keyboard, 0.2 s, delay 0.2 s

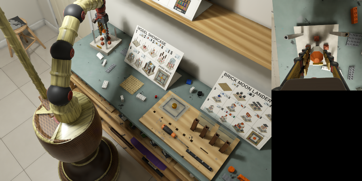R -260 1178 1418, 0 100 0, 81 0 -58, 42. Base. Camera 1298, -1 81 59, 100 1 0

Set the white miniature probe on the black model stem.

> a1 f1 s1 x12
